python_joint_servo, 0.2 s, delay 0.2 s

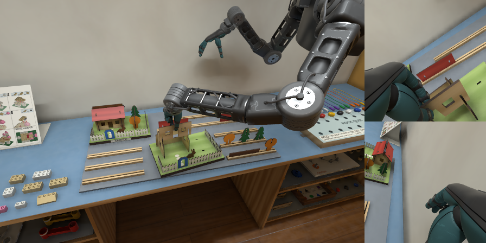R joints 12 19 -22 132 7 -101 30, 459 -160 356, 0 0 -100, 100 0 0, 96, tips 15 -12 123, 21 106 124, 4 106 125, -13 107 122. L joints 22 50 -33 85 82 -58 -51, 524 312 185, -2 0 -100, -52 85 1, 0, tips 15 -40 124, 21 -54 124, 4 -54 123, -10 -40 67. Torso joints 603. Base. Camera 310 996 705, 21 -80 -57, -96 -26 0
right.servo_j([0.201, 0.339, -0.384, 2.298, 0.119, -1.756, 0.517])
right.gripper.move(0.096)
right.move_thumb(0.015, -0.012, 0.123)
right.move_index(0.021, 0.106, 0.124)
right.move_middle(0.004, 0.106, 0.125)
right.move_ring(-0.013, 0.107, 0.122)
left.servo_j([0.386, 0.870, -0.575, 1.486, 1.435, -1.018, -0.892])
left.gripper.move(0.000)
left.move_thumb(0.015, -0.040, 0.124)
left.move_index(0.021, -0.054, 0.124)
left.move_middle(0.004, -0.054, 0.123)
left.move_ring(-0.010, -0.040, 0.067)
torso.move(0.603)
base.move(0.000, 0.000, 0.000)

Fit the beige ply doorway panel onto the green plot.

left.servo_j([0.384, 0.864, -0.589, 1.491, 1.392, -1.001, -0.842])
left.move_thumb(0.016, -0.055, 0.118)
left.move_index(0.021, -0.047, 0.121)
left.move_middle(0.005, -0.047, 0.120)
left.move_ring(-0.010, -0.040, 0.066)
